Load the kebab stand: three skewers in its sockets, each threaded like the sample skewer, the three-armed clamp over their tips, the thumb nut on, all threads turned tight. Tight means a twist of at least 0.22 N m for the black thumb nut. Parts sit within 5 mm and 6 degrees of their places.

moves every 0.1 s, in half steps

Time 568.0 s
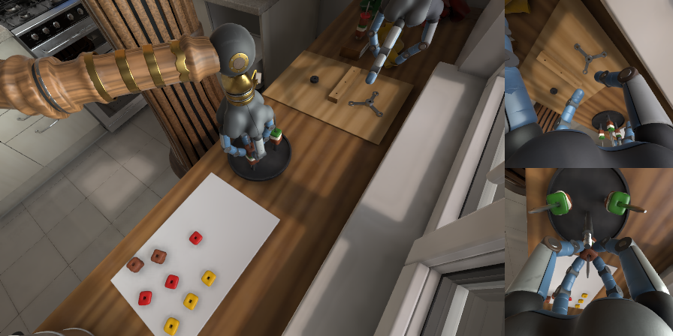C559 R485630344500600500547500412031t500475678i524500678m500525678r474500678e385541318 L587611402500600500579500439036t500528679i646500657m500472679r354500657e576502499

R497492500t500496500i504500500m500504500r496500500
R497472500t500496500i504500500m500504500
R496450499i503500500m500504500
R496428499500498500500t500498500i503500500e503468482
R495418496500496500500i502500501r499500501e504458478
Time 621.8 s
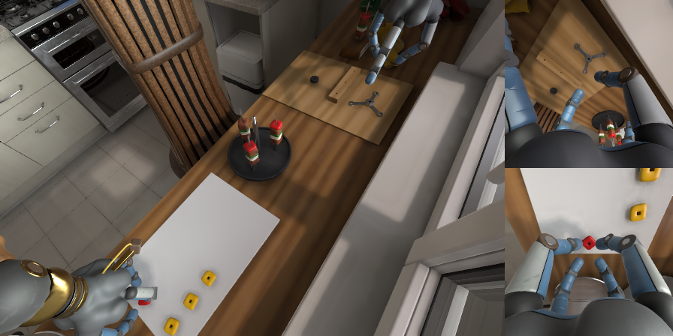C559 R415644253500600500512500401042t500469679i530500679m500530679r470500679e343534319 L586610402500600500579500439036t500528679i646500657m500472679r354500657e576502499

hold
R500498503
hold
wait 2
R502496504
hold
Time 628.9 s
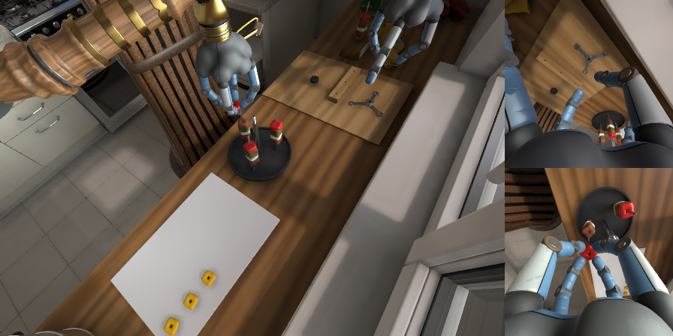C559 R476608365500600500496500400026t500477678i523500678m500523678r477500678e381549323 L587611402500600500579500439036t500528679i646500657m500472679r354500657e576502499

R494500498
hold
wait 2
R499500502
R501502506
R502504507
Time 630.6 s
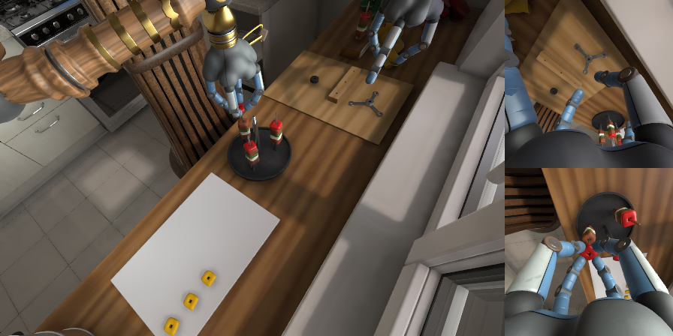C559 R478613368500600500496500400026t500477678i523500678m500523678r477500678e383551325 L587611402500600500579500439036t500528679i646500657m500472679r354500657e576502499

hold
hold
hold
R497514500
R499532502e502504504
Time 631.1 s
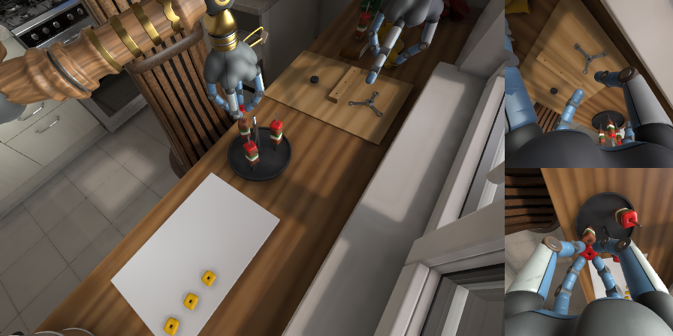C559 R478615368500600500496500400026t500477678i523500678m500523678r477500678e383552326 L587611402500600500579500439036t500528679i646500657m500472679r354500657e576502499

R499540502
R497540500
R499532502
R496520502
R496510502
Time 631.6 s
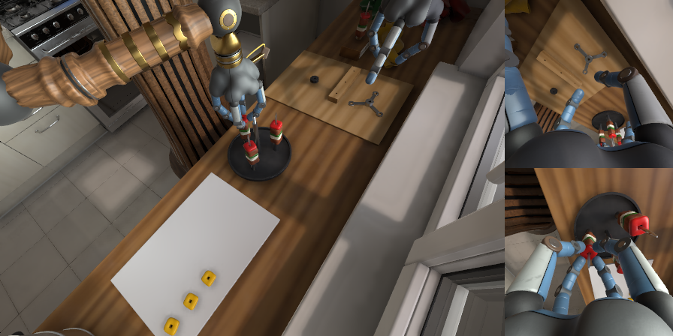C559 R479625368500600500497500400026t500477678i523500678m500523678r477500678e383555328 L587611402500600500579500439036t500528679i646500657m500472679r354500657e576502499

R497502500
Ri492500496m500490495r509500496
hold
hold
Rt500505498m500491496r508500496 L497520500
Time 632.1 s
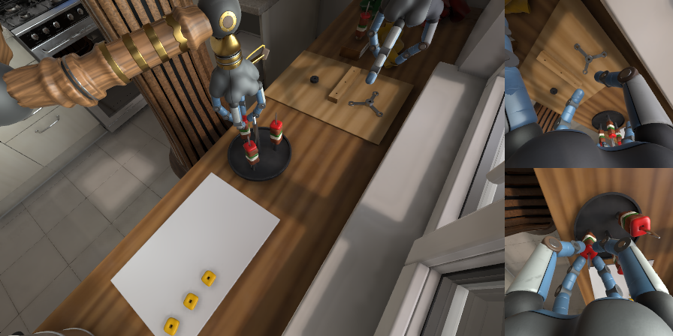C559 R479625368500600500497500400026t500477678i523500678m500523678r477500678e382555328 L587611402500600500579500439036t500528679i646500657m500472679r354500657e576502499

R497500500t500502499i497500498m500496498r504500498 L497544500
Rt500500499i501500500m500501500r499500500 L497568500
R497498500t500499500 L497584500e490550473
R497496500t500498500i501500500m500502500r498500500 L497588500
R498492499t500498500i502500500m500502500r498500500 L497582500
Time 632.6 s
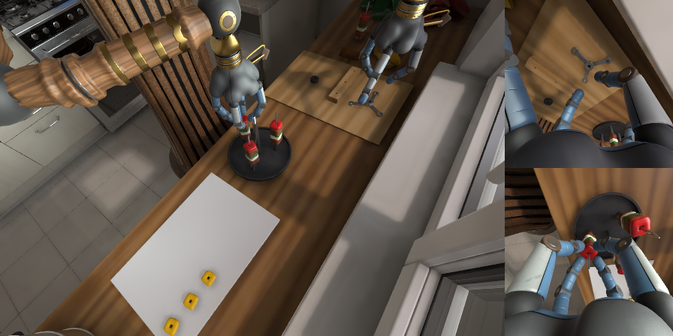C559 R479625368500600500496500400030t500475678i525500678m500525678r475500678e382555328 L587630402499600500579500439036t500528679i646500657m500472679r354500657e574513495

R497476500t500497500i504500500m500503500r496500500 L494568501
R497454500t500497500i504500500m500504500e509482487 L494552501
R494436498t500497500i504500500m500504500r497500500e511474481 L497534500
R491430491t500498501i503500501r498500501e507474480 L497522500
R482446474t500498501m500502501e490476483 L499508502501502498500
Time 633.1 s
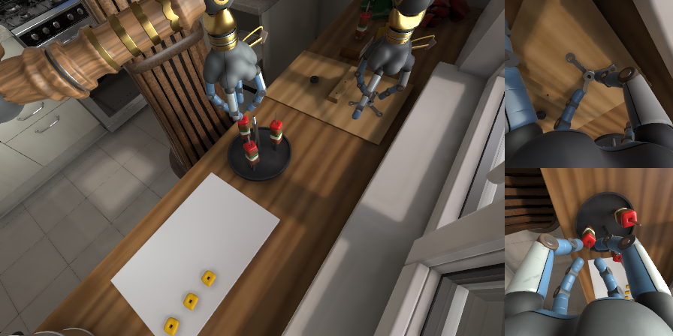C559 R478612367500600500497500400039t500471678i529500678m500529678r471500678e383550324 L587644402500600500579500439036t500528679i646500657m500472679r354500657e571522492

R471466454e470478483 L497500500
R458486435r499500500e447478484
R452500420e433478486
R448504412e431478489
R447506414e433478490
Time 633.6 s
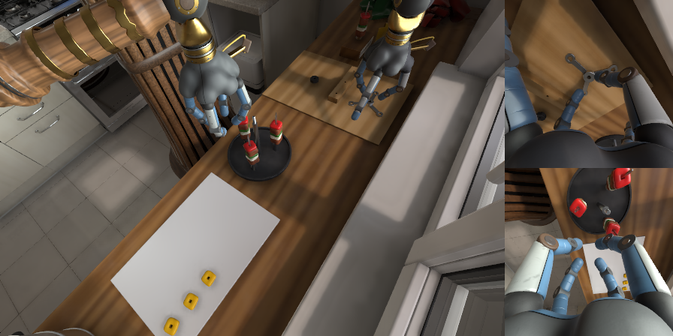C559 R468609349500600500497500400042t500469679i530500679m500531679r469500679e367544320 L587644402500600500579500438036t500528679i646500657m500472679r354500657e571522491

R447504414e436478493
R448504412e441478496
R448504412e447476498
R448504412e451476499
R448504415e456478500
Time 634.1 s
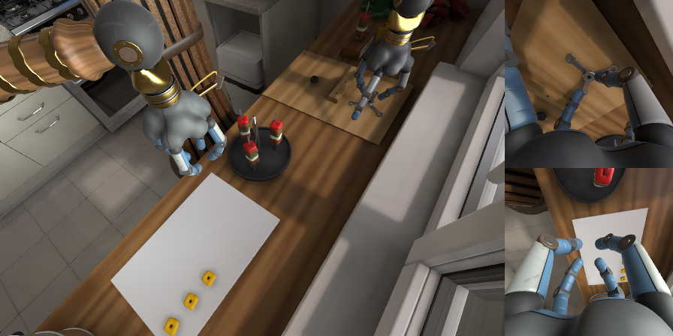C559 R454610324500600500497500400042t500469679i530500679m500531679r469500679e349538319 L587644402500600500579500438036t500528679i646500657m500472679r354500657e571522492

R449504413e460480500
R448504412e464480501
R448504415e469480502
R450504416e476480499
R452504420
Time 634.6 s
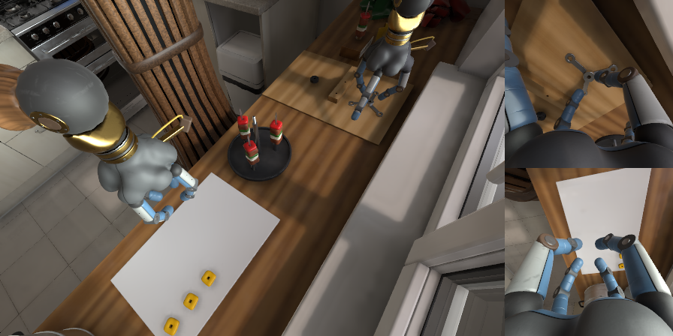C559 R441612299500600501497501400042t500469679i530500679m500531679r469500679e338532320 L586644402500600500579500438036t500528679i646500657m500472679r354500657e571522491

R458502429
R464500441
R475500459
R483500475
R491500489
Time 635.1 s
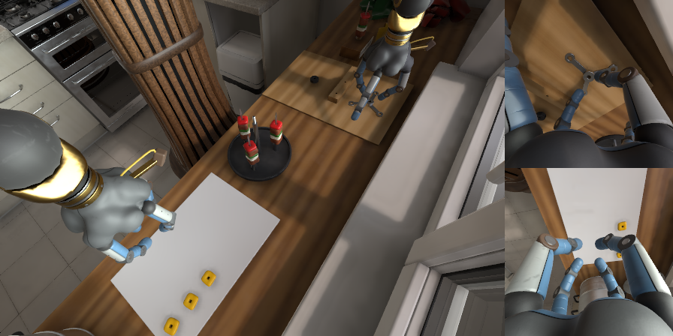C559 R432613285500600501497501400042t500469679i530500679m500531679r469500679e334530320 L586644402500600500579500438036t500528679i646500657m500472679r354500657e571522491

Re508492493
hold
hold
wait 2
L500498503
R500496503
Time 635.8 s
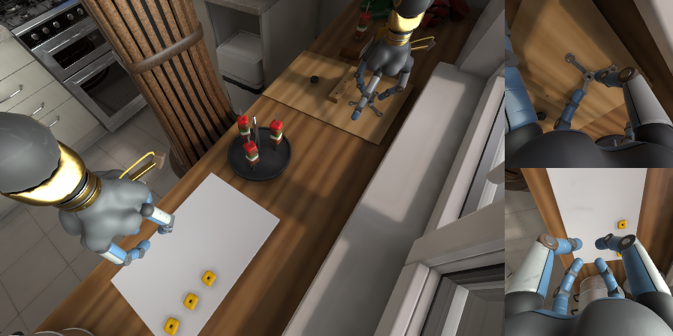C559 R432613284500600500496500400042t500469679i530500679m500531679r469500679e334529320 L586644402500600500579500438036t500528679i646500657m500472679r354500657e571522491

hold
R500498503
hold
hold
L500512503
L500528503
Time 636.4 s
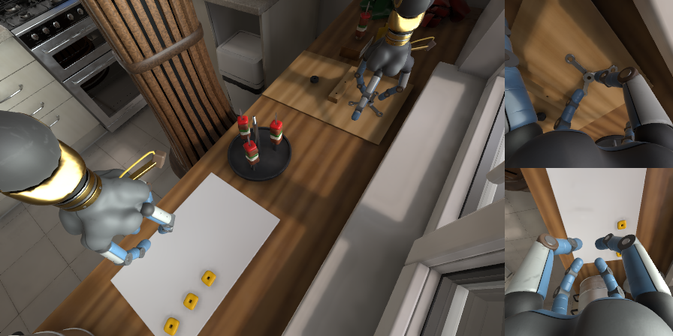C559 R432613284500600500496500400042t500469679i530500679m500531679r469500679e334529320 L587645402500600500579500438036t500528679i646500657m500472679r354500657e570523491

L499534502
L499532502
L500526503
L500518503e494510488
R498498503 L500508503498498499500e498504493
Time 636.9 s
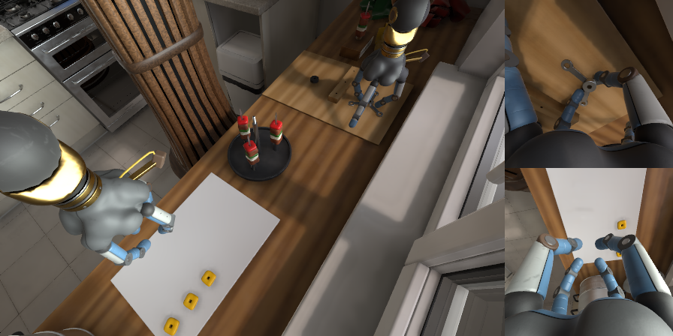C559 R432613284500600500496500400042t500469679i530500679m500531679r469500679e334529320 L587654402500600500579500438035t500527679i646500657m500472679r354500657e568528489

Le499506492
hold
hold
Lt500497500m499503500
Lt500495500m500505500
Lt500495500
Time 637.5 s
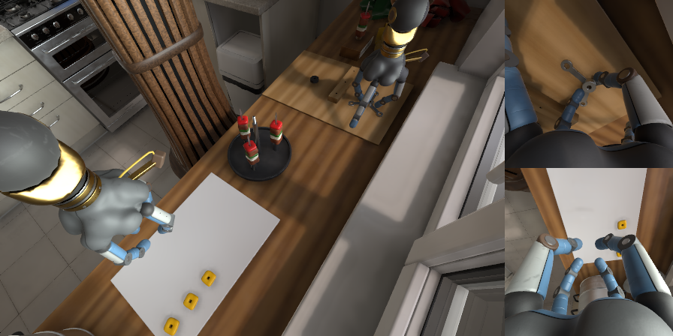C559 R432613284500600500496500400042t500469679i530500679m500531679r469500679e334529320 L587654402501600500579500439031t500525679i646500657m500475679r354500657e568528489

Lt500495500m500505500
Lt500498499m500503499
Lt500494496i496500504m500510495r505500504
Lt500490494i493500506m500516491r508500506
Lt500489494i492500506m500516491r508500506
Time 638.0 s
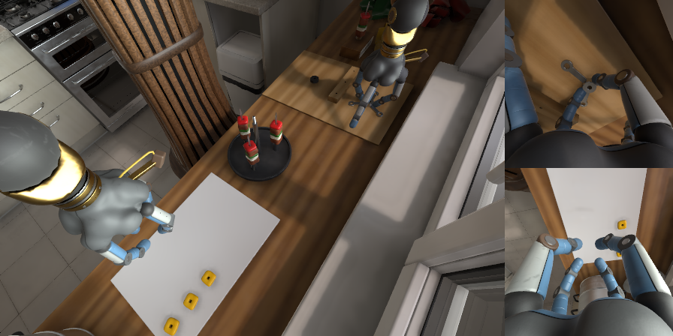C559 R432613284500600500496500400042t500469679i530500679m500531679r469500679e334529320 L587654402500600500579500439023t500521678i643500660m500479678r358500661e568528489

L496496502i492500506m500515492r508500506
L496478502500498500500i492500506r508500506
L493456500500492500500t500492496i492500505m500512494r508500505
L475446489499484502500t500493497i492500505m500511495r508500505
L449448478499478502500t500494498i492500505m500509496r508500505e507480490
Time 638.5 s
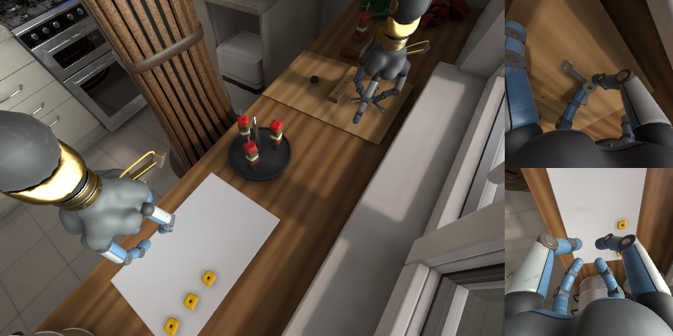C559 R432613284500600500496500400042t500469679i530500679m500531679r469500679e334529320 L584646401500600500583500444022t500521678i630500669m500479678r370500669e570524492

L431450469502472501500t500493497i492500505m500511495r507500504e505482479
L419448465502466501500t500491495i491500505m500513493r507500504e503490475
L412448461500466500500t500490494i492500504m500514492r507500504e500496473
L415446460500466500500t500489494i493500503m500515492r506500503e499496467
L416448463502466501500r505500503e497498463
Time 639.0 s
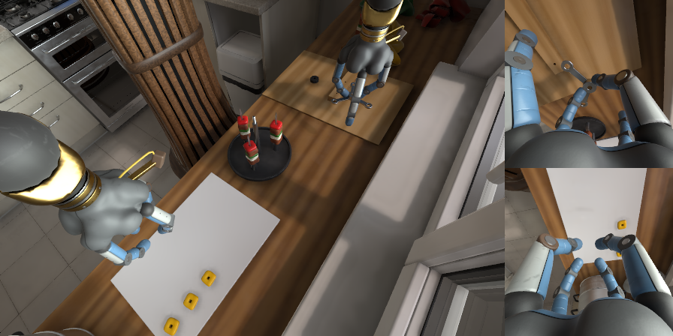C559 R432613284500600500496500400042t500469679i530500679m500531679r469500679e334529320 L563632390501600500596499473022t500521678i618500676m500479678r381500675e571520487

L414448462500466503500e495502459
L414448462499466502500e494504458
L414448462500466500500e493504452
L416448463502466501500e491504449
L416448463500468503500e489504445
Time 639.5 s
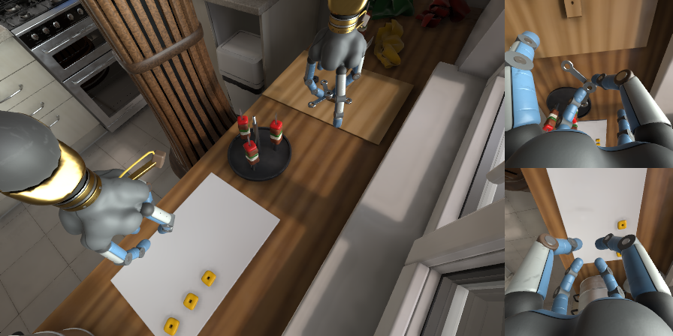C559 R432613284500600500496500400042t500469679i530500679m500531679r469500679e334529320 L539618379501600500600499506022t500520678i616500677m500479678r384500677e570521476

L414452462499466502500e484508441
L410456461500466500500e480510436
L410462461500466500500e475512429
L408470460500464500500e470516429
L406480459499464502500e464522427
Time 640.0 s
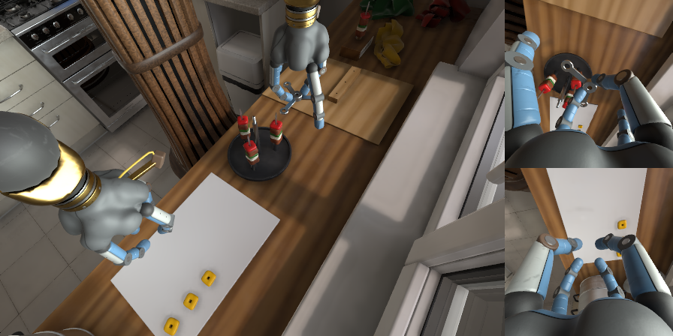C559 R432613284500600500496500400042t500469679i530500679m500531679r469500679e334529320 L515607367501600500592499539022t500520678i616500677m500479678r384500677e564523458

L405488460499466502500e458522425
L411494462500468500500
L420500467499470502500
L434506474499478502500
L454504481499484502500
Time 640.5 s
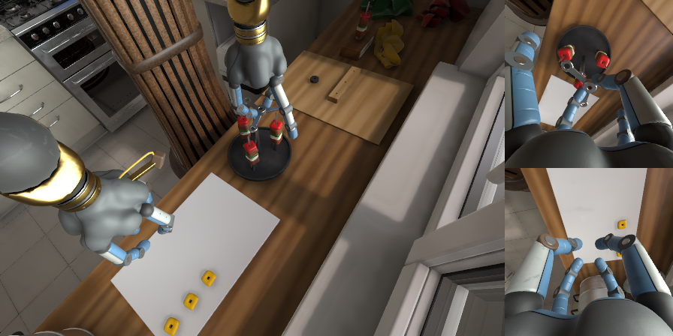C559 R432613284500600500497500400042t500469679i530500679m500531679r469500679e334529320 L492606356500600500577500564022t500520678i616500677m500479678r384500677e553530441

L470504490499490502500
L484502495498494499500
hold
L499498502499500502500
hold
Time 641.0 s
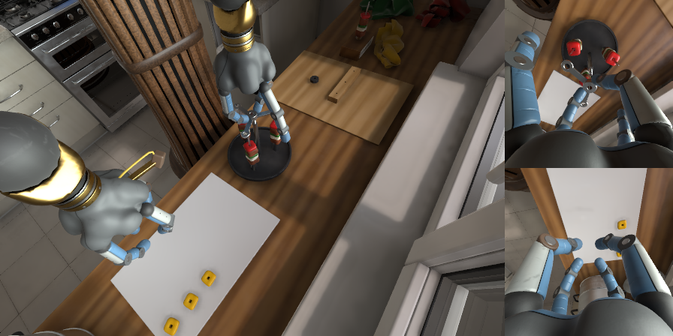C559 R432613284500600500497500400042t500469679i530500679m500531679r469500679e334529320 L487607354500600500573500568022t500520678i616500677m500479678r384500677e550532438

hold
hold
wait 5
L502498504
hold
hold
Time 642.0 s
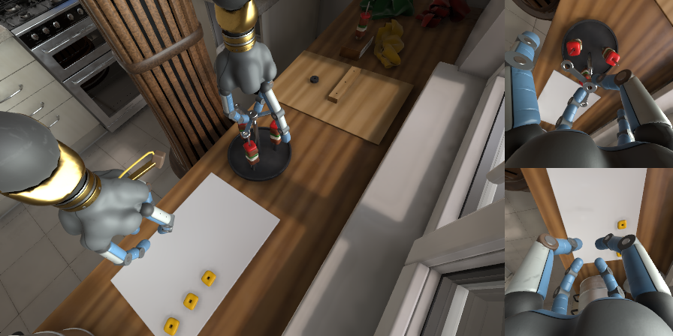C559 R432613284500600500496500400042t500469679i530500679m500531679r469500679e334529320 L488607354500600500573500568022t500520678i616500677m500479678r384500677e550532438

hold
L501498506500498500500
L500500510
L501500513500498500500e503496502
L502500514500498500500
L502502514500498500500
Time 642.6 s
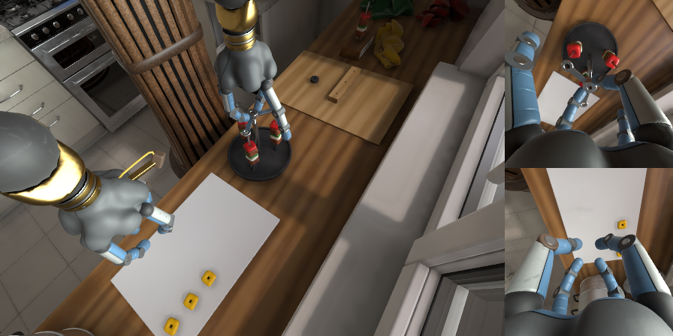C559 R432613284500600500496500400042t500469679i530500679m500531679r469500679e334529320 L488607356500600500572500569022t500520678i616500677m500479678r384500677e551532439

L502504514500498500500
L502504514500496500500
L502504511
L501506506
L500508503
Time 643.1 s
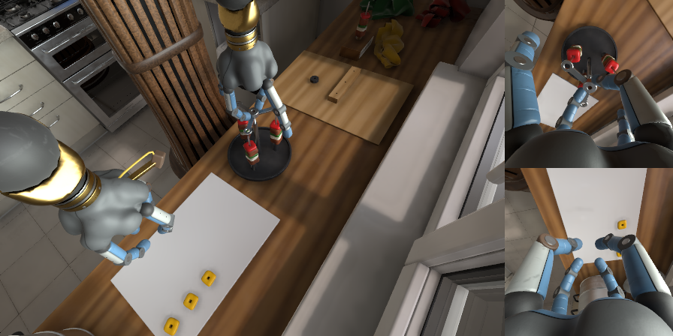C559 R432613284500600500496500400042t500469679i530500679m500531679r469500679e334529320 L488609358500600500571500571022t500520678i616500677m500479678r384500677e552533441

L499510504
L499510504
L500508503
L500508503
L500510503
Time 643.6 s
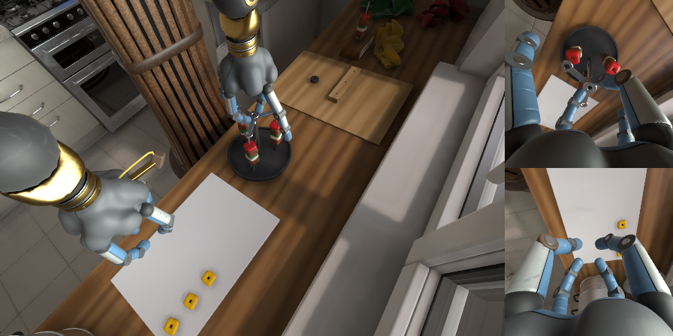C559 R432613284500600500496500400042t500469679i530500679m500531679r469500679e334529320 L488612358500600500571500571022t500520678i616500677m500479678r384500677e551535442

L500510503
L499508504
L499508504
L500510503
L500510503
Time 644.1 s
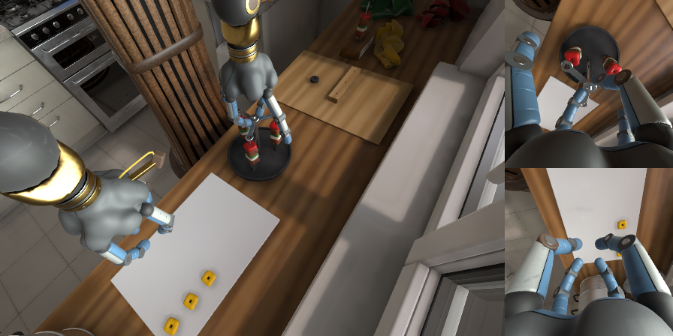C559 R432613284500600500496500400042t500469679i530500679m500531679r469500679e334529320 L488616358500600500571500571022t500520678i616500677m500479678r384500677e550536442

L500508503
hold
hold
hold
L500498503t500494497m500510495
L500500503t500499499m500502499
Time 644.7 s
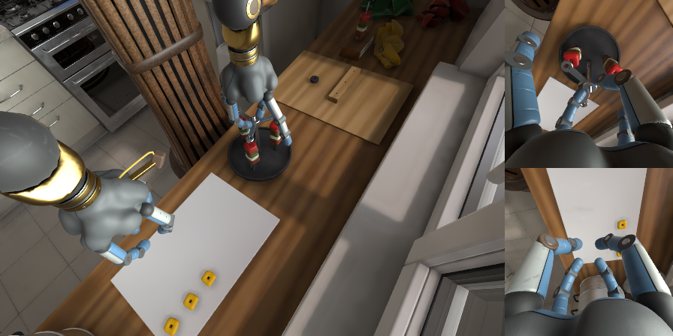C559 R432613284500600500496500400042t500469679i530500679m500531679r469500679e334529320 L488617358500600500571500571023t500521678i616500677m500479678r384500677e550537442

Lt500501500m500499500
L499498504t500501500m500499500
L499496504t500502500m500498500
L500496503t500502500m500498500
L500496503t500506500i510500495m500494500r490500495
L500494503t500506500i517500491m500494500r483500491
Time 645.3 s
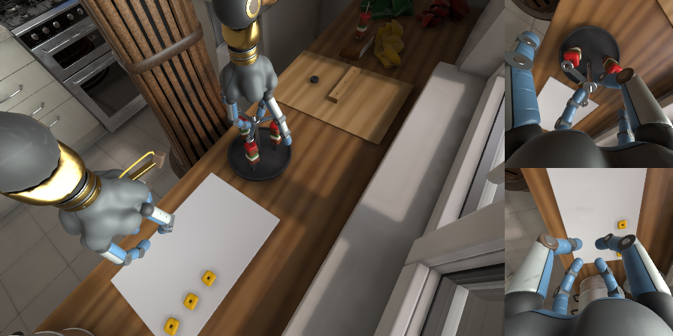C559 R432613284500600500496500400042t500469679i530500679m500531679r469500679e334529320 L488617358500600500571500571030t500525678i618500676m500475678r382500676e550537442

L500480503t500505501i517500490m500495501r483500490
L500466503t500503501i516500489m500497501r485500490
L500460503i513500491r488500491e508476489
L499460504i509500493r490500491
L500466503i506500495m500499500r493500494
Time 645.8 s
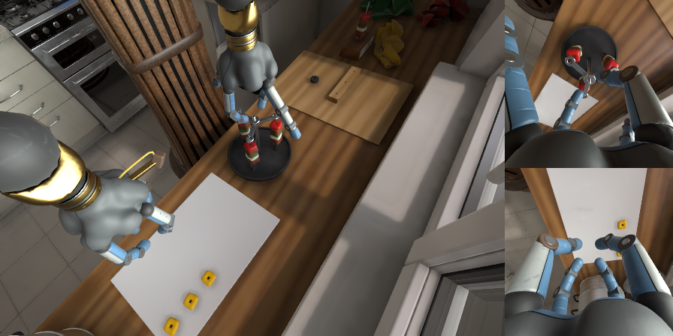C559 R432613284500600500497500400042t500469679i530500679m500531679r469500679e334529320 L488608358500600500571500571041t500530679i642500661m500470679r359500661e552532441

L500476503
L500486503
hold
hold
hold
Lt500504501i499500501m500496501r502500501
